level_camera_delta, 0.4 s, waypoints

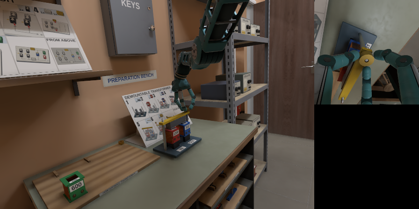R 125 208 877, 13 98 -15, 65 -20 -73, 32, tips 0 -25 153, 21 12 153, -20 12 152. Base. Camera 1203, -2 20 98, 99 11 0

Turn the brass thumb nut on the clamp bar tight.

R502503500509412519510t500495499i504503499m495503500 B500500500
